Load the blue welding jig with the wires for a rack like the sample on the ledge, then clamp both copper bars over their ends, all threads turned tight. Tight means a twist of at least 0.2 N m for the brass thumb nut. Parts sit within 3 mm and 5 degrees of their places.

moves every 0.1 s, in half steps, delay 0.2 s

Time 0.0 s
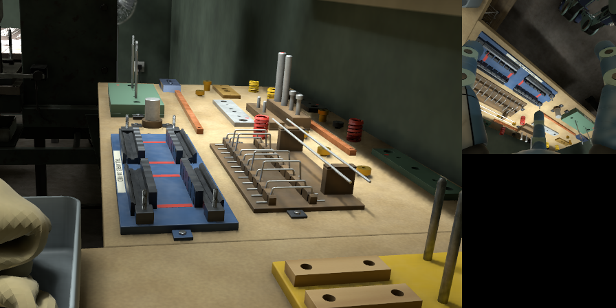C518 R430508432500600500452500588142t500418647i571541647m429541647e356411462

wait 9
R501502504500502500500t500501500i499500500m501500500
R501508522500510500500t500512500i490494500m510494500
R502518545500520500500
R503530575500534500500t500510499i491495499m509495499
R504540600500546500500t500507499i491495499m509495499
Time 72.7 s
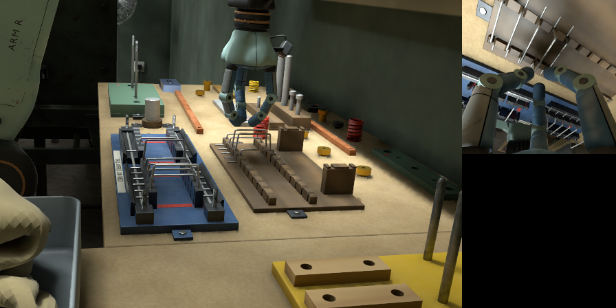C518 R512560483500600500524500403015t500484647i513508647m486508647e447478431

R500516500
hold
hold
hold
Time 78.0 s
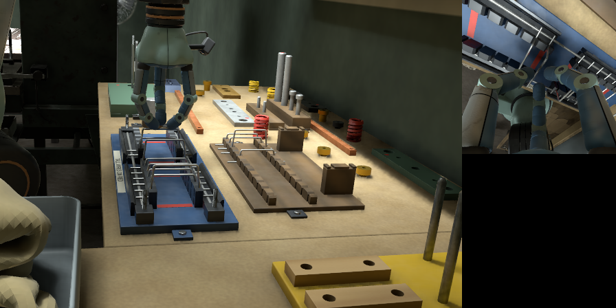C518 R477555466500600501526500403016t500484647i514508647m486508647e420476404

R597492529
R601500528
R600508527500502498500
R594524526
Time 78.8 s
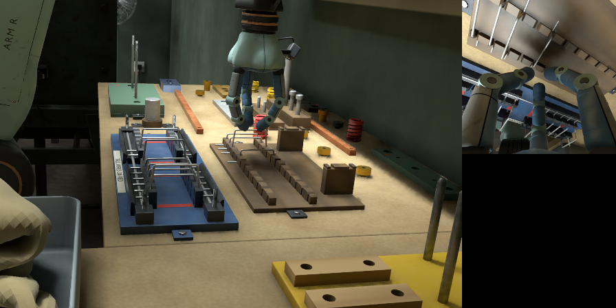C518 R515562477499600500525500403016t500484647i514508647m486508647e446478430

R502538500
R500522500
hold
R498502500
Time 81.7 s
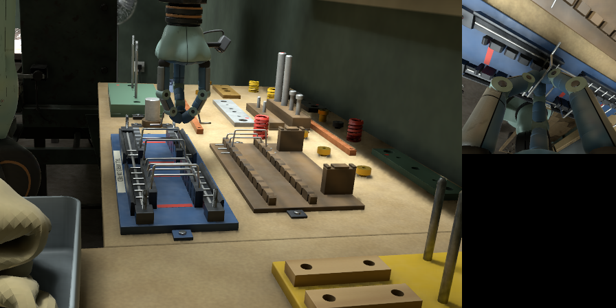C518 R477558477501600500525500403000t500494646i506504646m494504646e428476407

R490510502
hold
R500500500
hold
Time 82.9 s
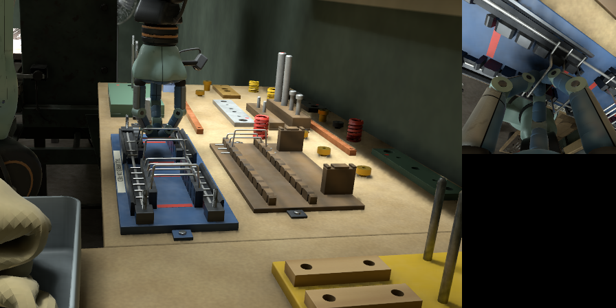C518 R472566477500600500526500403000t500494646i506504646m494504646e429476407

Rt500508495i489493493m510493493
Rt500501498i496498497m503498497
Rt500493499i505502499m495502499
Rt500491500i508504500m492504500
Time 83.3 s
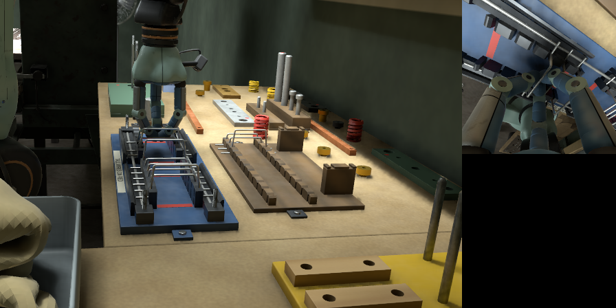C518 R472566477500600500526500403000t500493646i506504646m494504646e429476407

Rm493504501
hold
hold
hold
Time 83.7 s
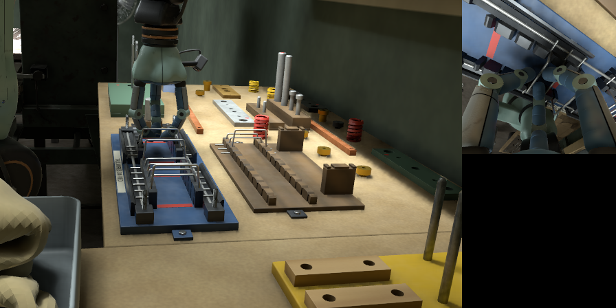C518 R472566477500600500526500403015t500484646i514508646m487508646e429476407

R500490500
R500474500
R517466513
R548470532
R570480548
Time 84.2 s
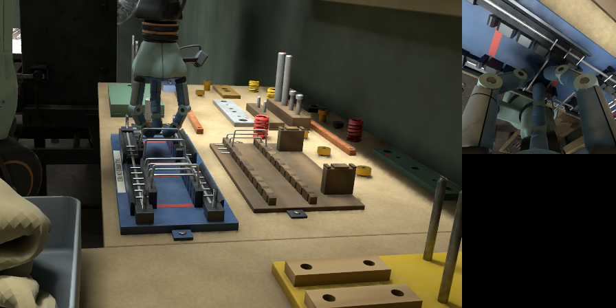C518 R473562478501600500526500403016t500484646i514508646m486508647e429476407

R580492556
R585498559
R587502558
R583508557502502498500
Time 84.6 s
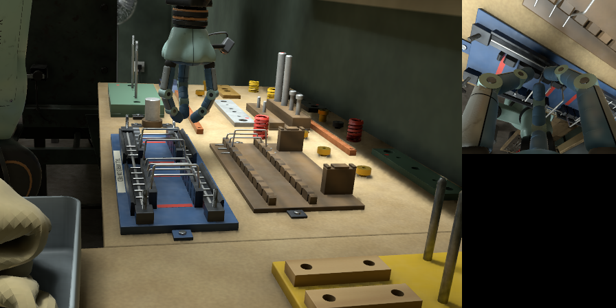C518 R488558488500600500526500403016t500484646i514508646m486508647e439476423

R583520557
R565534545
R539548526
R515546511
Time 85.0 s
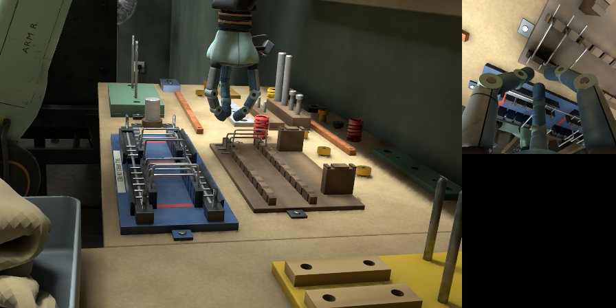C518 R507562500500600500525500403016t500484646i514508646m486508647e452481438

R503534503
R500520500
R500510498
hold
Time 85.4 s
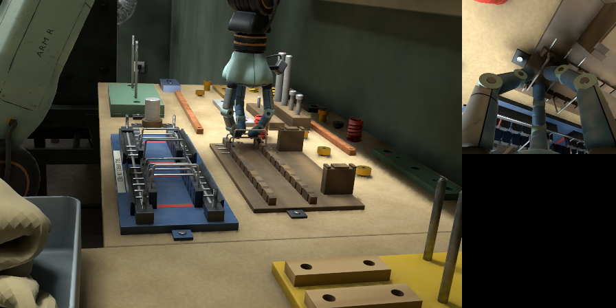C518 R510570503501600500525500403016t500484646i514508646m486508647e454482440

hold
hold
Rt500504500i496498500m504498500
hold
Rt500504500i496498500m505497500
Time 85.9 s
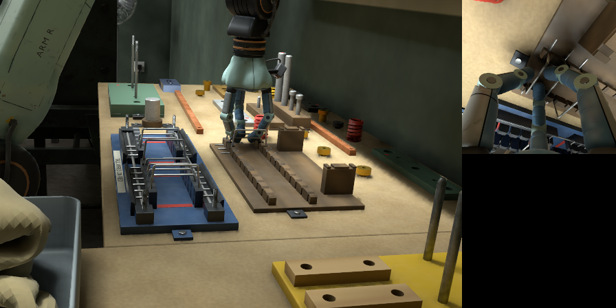C518 R510571503501600501525500403015t500484646i514508646m486508647e454482440

Rt500504500i495498500m505497500
Rt500504500i496498500m505497500
Rt500503500i495497500m505497500
Rt500499500i495497500
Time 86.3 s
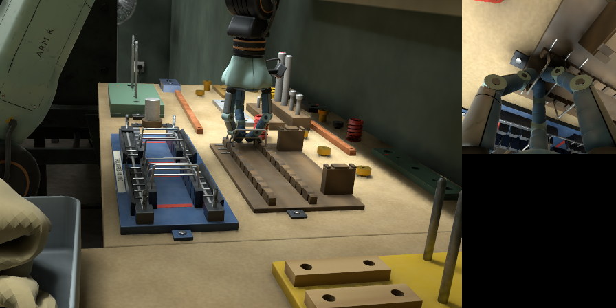C518 R510571503501600501525500403004t500489647i509505647m492505647e454482440

Rt500504498i496497497m505497497
Rt500509496i490495493m511494493
Rt500512495i487493491m514492491
R500490500t500511495
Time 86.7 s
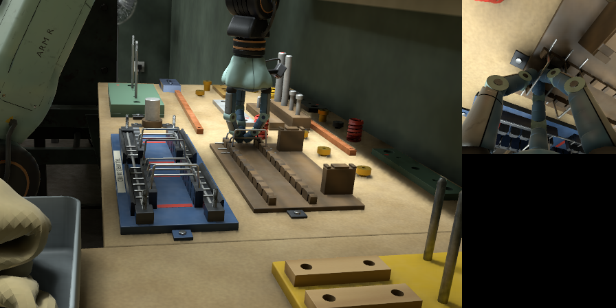C518 R510571503501600501525500403000t500491647i507503647m494503647e454482440

R500472500
R487454495
R462442488
R435446478
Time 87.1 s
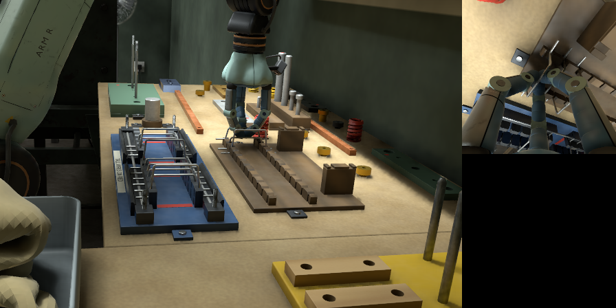C518 R510568503501600501525500403000t500493646i506503646m495503647e454482440

R415466470
R407486468
R402496467498500502500
R404502466
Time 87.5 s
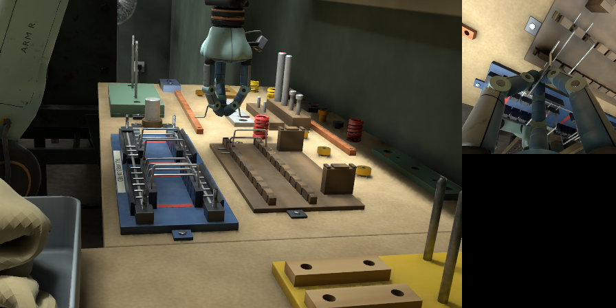C518 R494557497501600501525500403000t500493646i506503646m495503647e442477426

R409508467
R424516474
R453522484
R478520493
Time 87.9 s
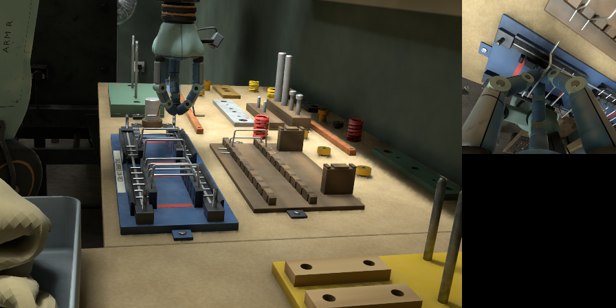C518 R474558490501600500525500403000t500493646i506503646m495503647e436476413

hold
hold
hold
R500510500
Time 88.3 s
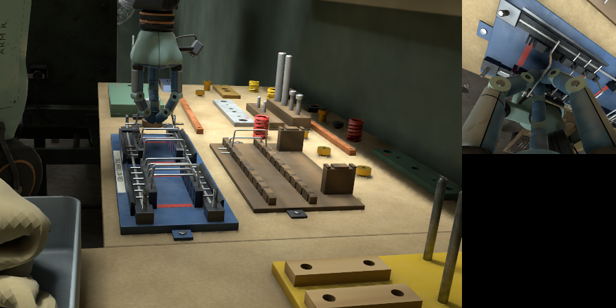C518 R469561489501600500525500403000t500493646i506503646m495503647e435476412

R500520500
R500522500
R500518500
R500512500
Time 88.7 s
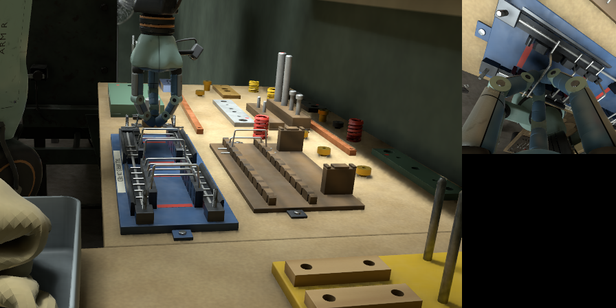C518 R469564489500600500525500403000t500493646i506503646m495503647e436476413

R500504500
hold
hold
Rt500508495i489494493m511494492
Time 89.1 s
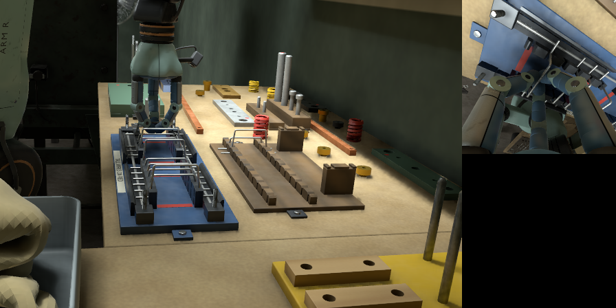C518 R469566489500600500525500403000t500493646i506503646m495503647e436476413

Rt500501498i497499497m504498496
Rt500494500i505503500m495503499
Rt500492500i508505500m492505500
Rt500493501
Ri504503501
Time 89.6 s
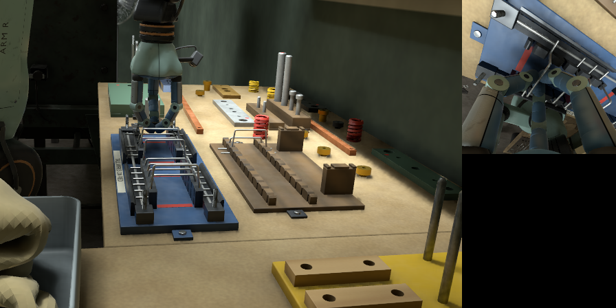C518 R469566489500600500525500403003t500490646i508504646m492504646e436476413

hold
hold
R502488500
R502468500
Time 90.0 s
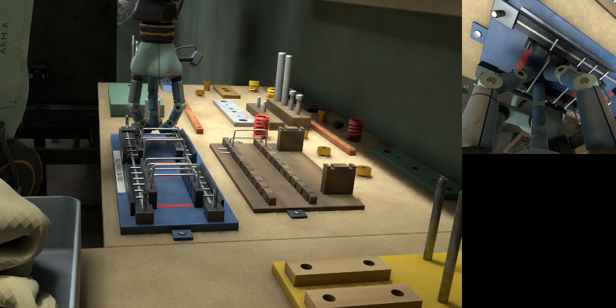C518 R469566489500600500525500403015t500484647i514508647m486508646e436476413

R527458500
R568460503
R599474504
R612490503
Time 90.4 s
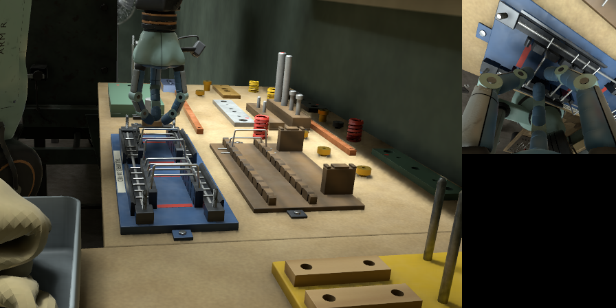C518 R474559489500600500525500403016t500484647i514508647m486508646e435475415

R613500503
R618504504
R601516504
R577532503
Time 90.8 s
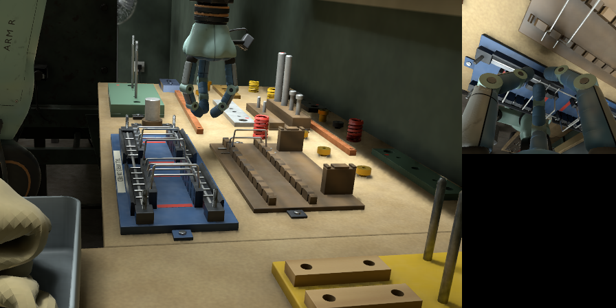C518 R498557490499600500525500403016t500484647i514508647m486508646e443477428

R548538502
R518534500
R504524499
R500510500
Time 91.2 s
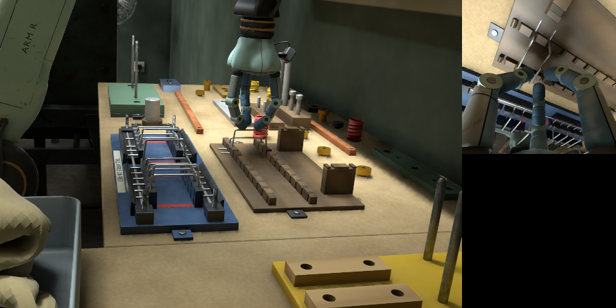C518 R513563490500600500525500403016t500484647i514508647m486508646e450479434

hold
hold
Rt500505500i496497500m504498500
hold
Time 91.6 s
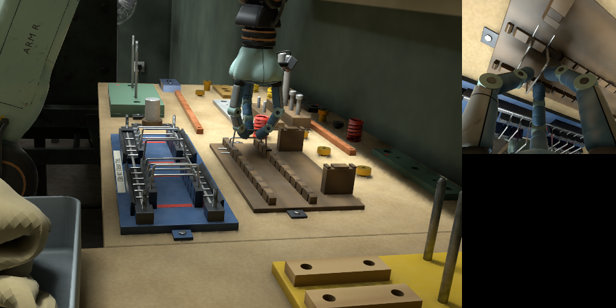C518 R513565490500600500525500403016t500484647i514508647m486508646e450480434

Rt500505500i495497500m504498500
Rt500505500i495497500m504497500
Rt500505500i495497500m504498500
Rt500506500i495497500m504497500
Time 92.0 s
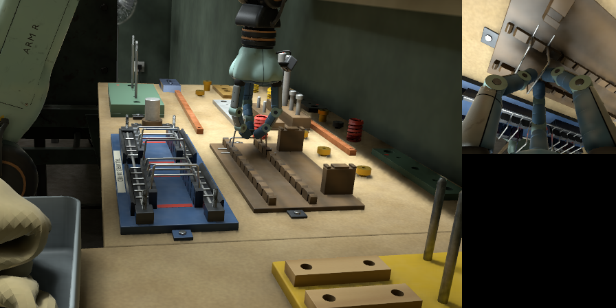C518 R513565490500600500525500403005t500490647i509505647m490506647e450480434

Rm505497500
Rt500504498i494497497m505497498
Rt500508495i490494493m509495494
Rt500511493i486491490m513492490
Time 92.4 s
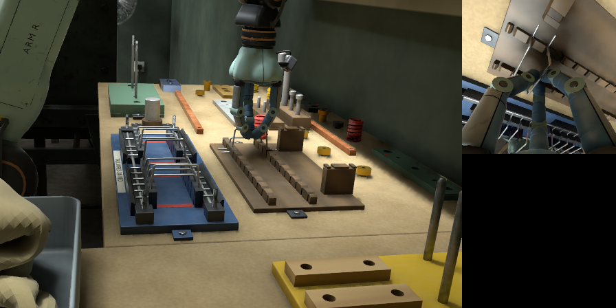C518 R513565490500600500525500403000t500493648i507504648m493504648e450480434

R500496500t500512494i485491491m514492491
R500480500i485491491
R494460501
R470446503
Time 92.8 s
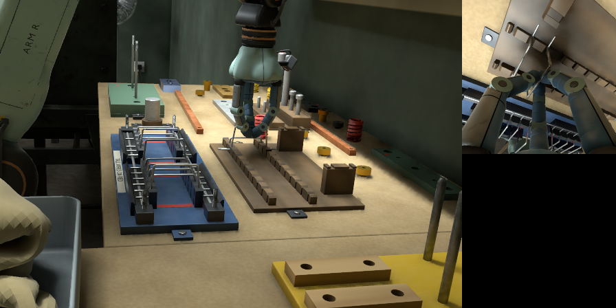C518 R513563490500600500525500403000t500494647i505503647m494504647e450479434

R442442505
R416458509
R400478510
R394492510
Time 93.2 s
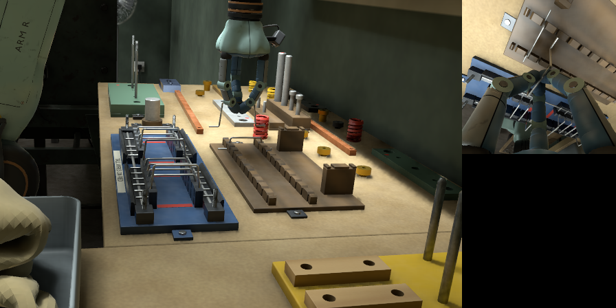C518 R501552491501600500525500403000t500494647i505504647m494504647e443477428

R392500510
R394508510
R404512509
R432518507
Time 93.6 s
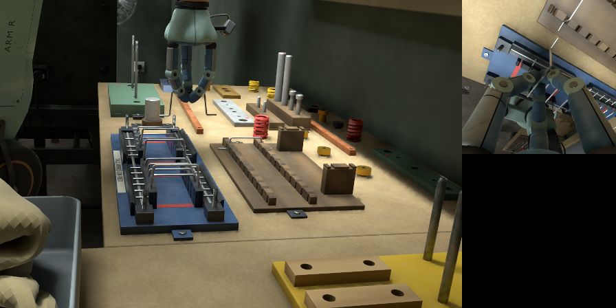C518 R478552493501600500525500403000t500494647i505504647m494504647e438476418

R464522504
R484516504
R494506501
hold
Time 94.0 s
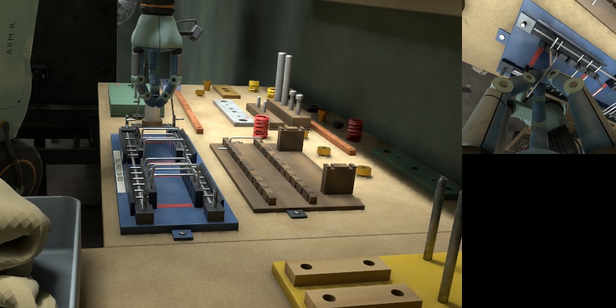C518 R468556495501600500525500403000t500494647i505504647m494504647e438476415

hold
R500510502
R500520502500496500500
R500522500
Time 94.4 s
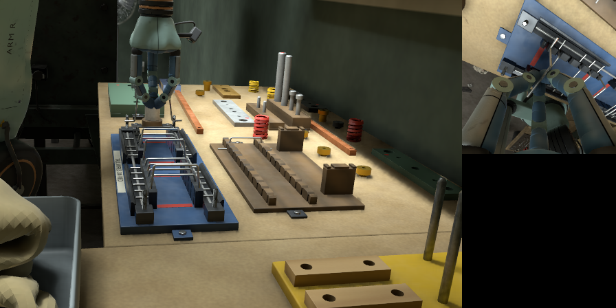C518 R468557495500600500525500403000t500494647i505504647m494504647e438476415

R502518500
hold
R500504500
hold
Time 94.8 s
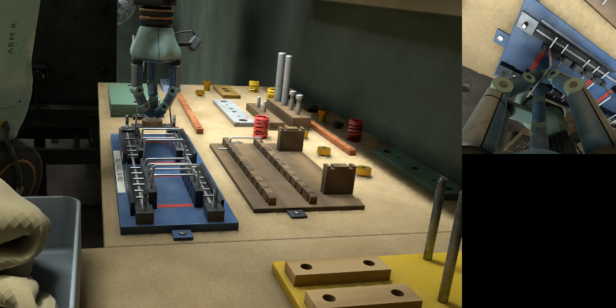C518 R468560495500600500527500404000t500494647i505504647m494504647e438476416

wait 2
Rt500506496i491494493m508495494
Rt500497498i501500497m499500498
Rt500491500i507504499m493504500
Rt500491500i508504500m493504500
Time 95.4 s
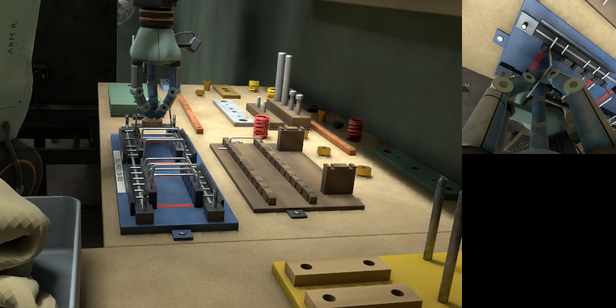C518 R468560495500600500527500404000t500493647i506504647m494504646e438476416

hold
hold
hold
R500498500
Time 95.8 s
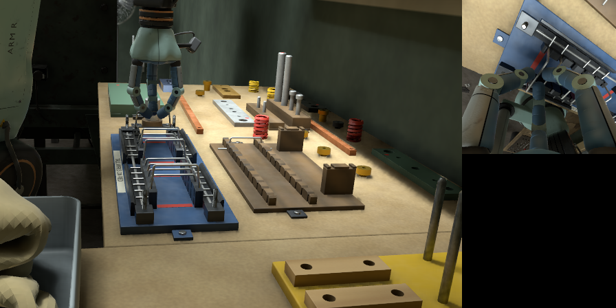C518 R468560495500600500527500404014t500484647i513507646m487507646e438476416

R500482500
R508466500
R543466500
R579474503
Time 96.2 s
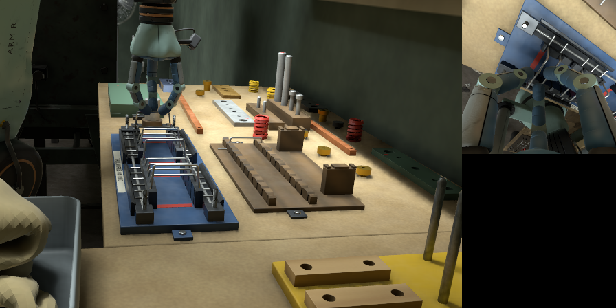C518 R469557495500600500527500404016t500484647i514508647m486508646e438476415

R597486505500502500500
R604496505
R604504505
R604512505
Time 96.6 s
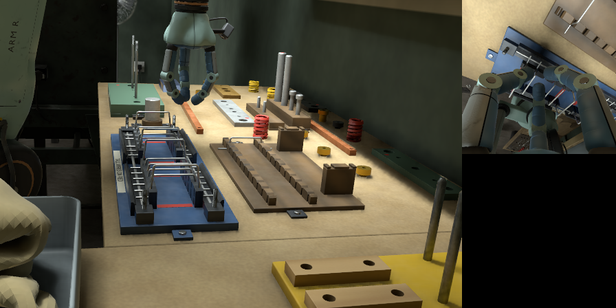C518 R489553496500600500526500403016t500484647i514508647m486508646e441476424

R595534503500502498500
R580554502
R548562504
R521564501
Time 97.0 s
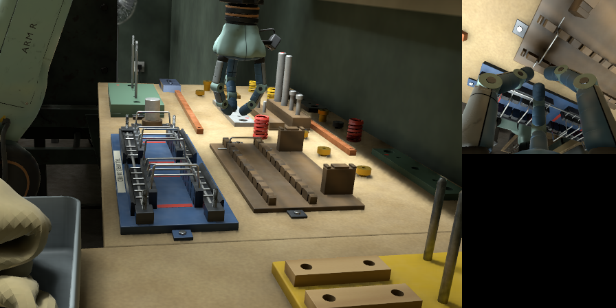C518 R509559496499600500525500403016t500484647i514508647m486508646e450479435

R504550501
R500530500
R500514500
R500504500
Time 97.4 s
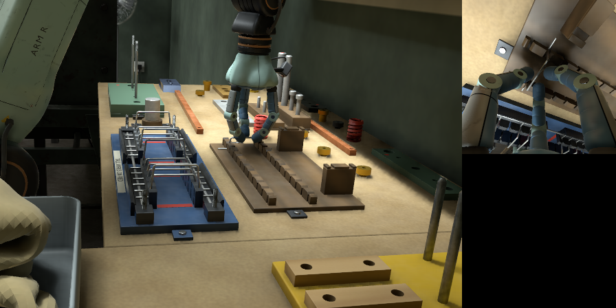C518 R512570496500600500525500403016t500484647i514508647m486508646e453481438

hold
hold
Rt500505500i495498500m504498500
hold
Rt500505500i495498500
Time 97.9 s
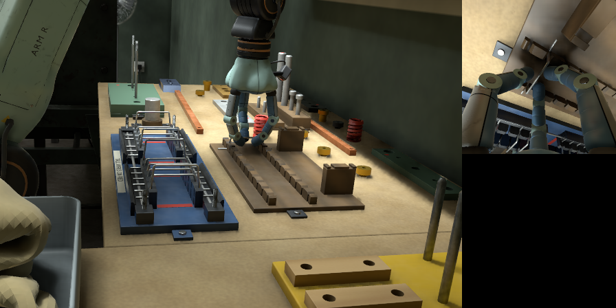C518 R512571496500600500525500403014t500485647i513507647m487507646e453481438

Rt500505500i495497500m504498500
Rt500505500i495497500m504498500
Rt500500499i495497500
Rt500499499m504497500
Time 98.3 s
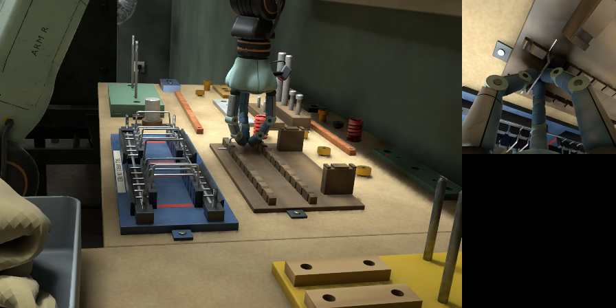C518 R512571496500600500525500403003t500490647i508505647m491505647e453481438

Rt500502499i498498498m501499499
Rt500507498i494496496m505497497
Rt500510496i489494493m510495494
R500498500t500511495i486493491m512494492
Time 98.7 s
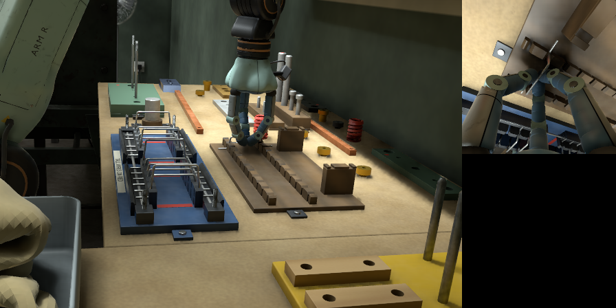C518 R512571496500600500525500403000t500491646i506503647m493504647e453481438

R500482500
R496462499
R474448492
R449442483
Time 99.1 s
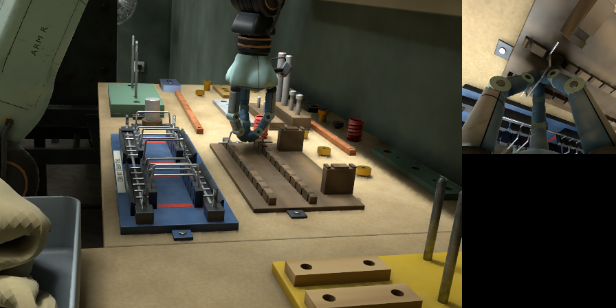C518 R511567496500600500525500403000t500493646i505503647m494503646e452480437

R424456474
R409476469
R404492466
R402500467
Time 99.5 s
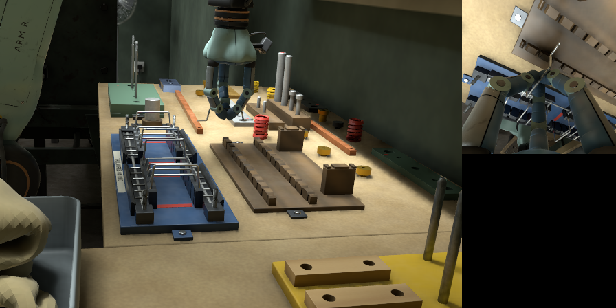C518 R496557491501600500525500403000t500493646i505503647m494503646e441476426

R405506468
R413512470
R440518481
R467522491
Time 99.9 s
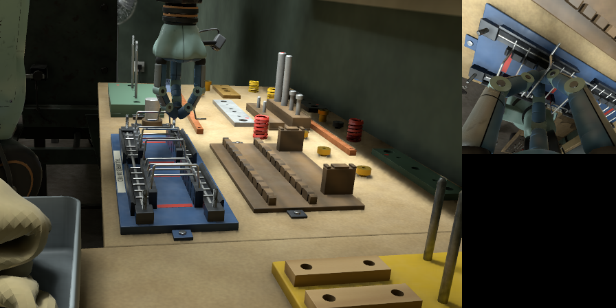C518 R475558484501600500525500403000t500493646i505503647m494503646e433476411

R487516497
hold
hold
hold
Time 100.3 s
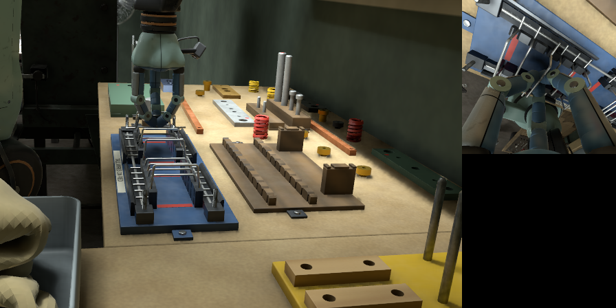C518 R471561483501600500525500403000t500493646i505503647m494503646e432476408

R500510502500498500500
R502520502500496500500
R502522500
R500518500
R500512500
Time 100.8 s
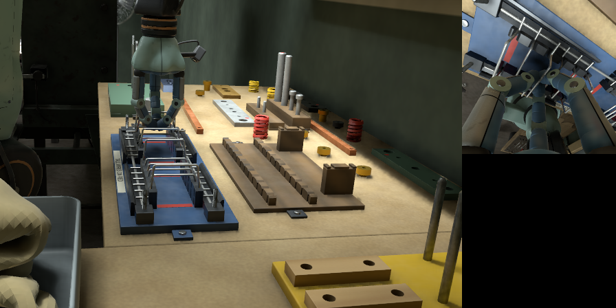C518 R471564483500600500526500404000t500493646i505503647m494503646e432476410

hold
hold
hold
Rt500506496i490494493m509495494
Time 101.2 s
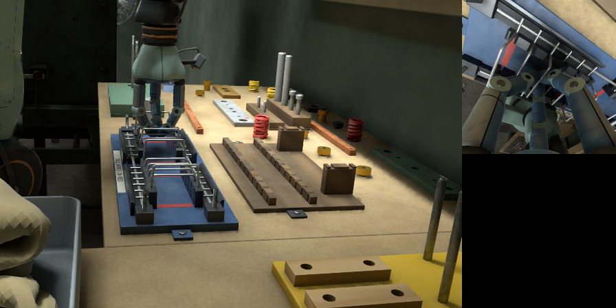C518 R471566483500600500526500404000t500493646i505503647m494503646e433476410

Rt500497499i500500497m500501498
Rt500486500i512506499m489507500
Rt500483501i516509500m486509501
hold
Rt500492501
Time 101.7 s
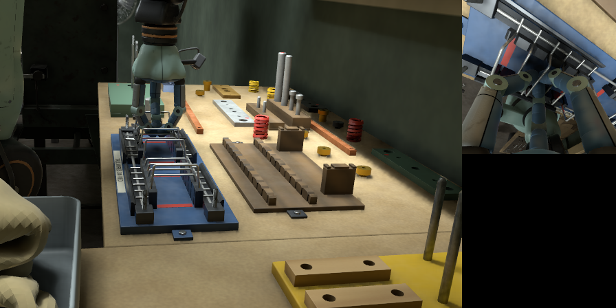C518 R471566483500600500526500404010t500485646i510506645m489507645e433476410

Rt500492502i503502501m496503501
Rt500491502m496503501
Rt500490503
Rt500489503i502502501
R498500502t500488504m497504502
